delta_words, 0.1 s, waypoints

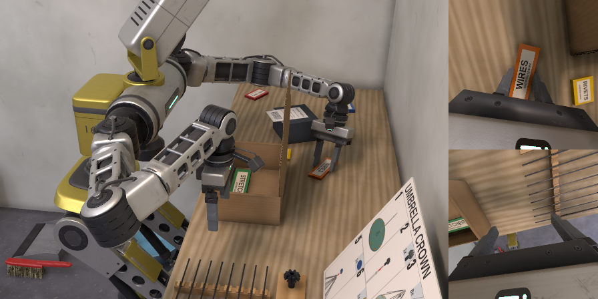R -17 716 1012, 0 100 0, -20 0 -98, 110. L 279 844 1404, -19 94 -28, -83 0 56, 39. Base. Camera 858, 0 49 87, 100 1 0

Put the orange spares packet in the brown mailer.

R left 1 L left 1 up 62 away 9 tipaway 0 close 10 B500500500
